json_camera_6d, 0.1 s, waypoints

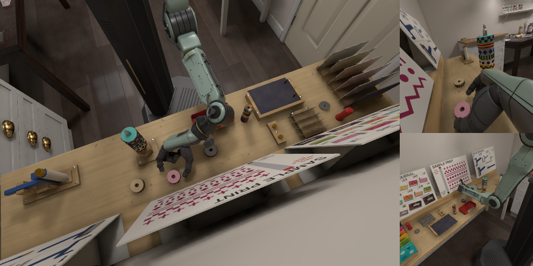R -93 131 698, -14 90 41, -97 -21 12, 43, tips 20 13 148, 19 99 150, 8 53 89, -13 48 80. Base. Camera 740, -4 -36 -93
{"arm": {"position": [-0.093, 0.131, 0.698], "rotation": [-0.194, 0.376, -0.906, -0.971, -0.206, 0.123], "gripper": 0.043, "thumb": [0.020, 0.013, 0.148], "index": [0.019, 0.099, 0.150], "middle": [0.008, 0.053, 0.089], "ring": [-0.013, 0.048, 0.080]}, "base": [0.000, 0.000, 0.000]}

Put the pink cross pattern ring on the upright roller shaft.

{"arm": {"position": [-0.094, 0.145, 0.713], "rotation": [-0.194, 0.376, -0.906, -0.971, -0.206, 0.123], "gripper": 0.035, "thumb": [0.020, 0.019, 0.148], "index": [0.019, 0.094, 0.150], "middle": [0.008, 0.052, 0.089], "ring": [-0.013, 0.048, 0.080]}, "base": [0.000, 0.000, 0.000]}
